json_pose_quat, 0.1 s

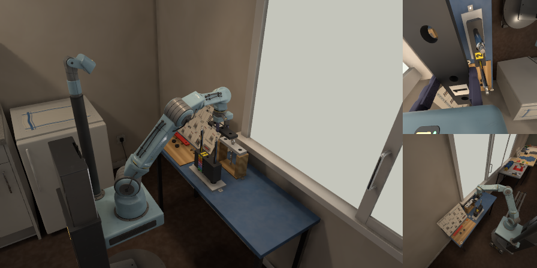R 587 31 347, -1 0 -100, -100 0 1, 55. Base. Camera -248 -1043 1108, 48 72 -50, 84 -54 3
{"arm": {"position": [0.587, 0.031, 0.347], "rotation": [0.005, 0.708, -0.706, -0.002], "gripper": 0.055}, "base": [0.000, 0.000, 0.000]}

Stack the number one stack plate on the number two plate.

{"arm": {"position": [0.586, 0.032, 0.350], "rotation": [0.001, 0.708, -0.707, 0.001], "gripper": 0.015}}
